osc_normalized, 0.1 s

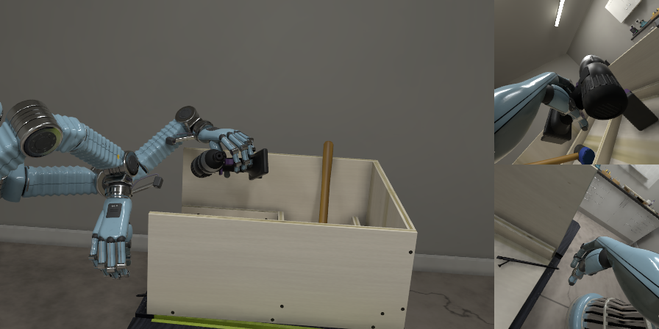R 535 15 87, 15 23 -96, -4 -97 -24, 25, tips 16 69 127, 24 110 127, 6 110 127, -11 110 123, -28 113 106. L 767 291 262, 40 -31 -86, -53 69 -49, 50, tips 17 -48 128, 25 -111 128, 7 -119 129, -12 -125 123, -28 -119 107. Camera 844 -1380 766, -2 96 -28, 100 4 6

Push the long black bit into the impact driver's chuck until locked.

[0.000, 0.000, 0.000, 0.000, 0.000, 0.000, 0.54, 0.000, 0.000, 0.000, 0.000, 0.000, 0.000, 0.000, 0.000, 0.000, 0.000, 0.000, 0.000, 0.000, 0.000, 0.000, 0.000, 0.000, 0.000, 0.000, 0.000, 0.000, 0.34, 0.000, 0.000, 0.000, 0.000, 0.000, 0.000, 0.000, 0.000, 0.000, 0.000, 0.000, 0.000, 0.000, 0.000, 0.000]
